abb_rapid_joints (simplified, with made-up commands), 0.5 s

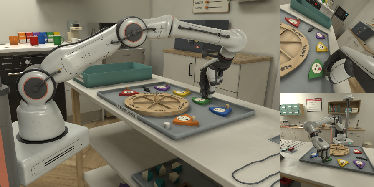R joints 48 55 44 8 97 -122, 635 -439 42, -1 0 -100, 78 62 0, 4, tips 21 53 176, 34 78 178, 9 78 178, -14 57 87, -30 57 78. Torso joints 376. Base. Camera -505 -677 366, 85 44 -28, 46 -89 1
MoveAbsJ [48.0,55.4,44.2,8.1,96.5,-122.1], v10, fine, tool0;
g_MoveTo 3.9;
Set_thumb [20.9,52.8,176.3];
Set_index [33.7,77.5,177.9];
Set_middle [9.3,78.5,177.6];
Set_ring [-13.8,56.6,87.2];
Set_little [-29.8,56.6,78.2];
Set_torso [375.7];
Set_base [0.0,0.0,0.0];

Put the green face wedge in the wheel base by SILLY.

MoveAbsJ [48.0,50.6,41.3,2.8,106.6,-122.8], v200, fine, tool0;
g_MoveTo 0.0;
Set_thumb [21.1,57.0,175.2];
Set_index [32.9,74.8,176.9];
Set_middle [9.2,76.9,176.5];
Set_ring [-14.3,58.2,85.0];
Set_little [-29.8,57.2,77.1];
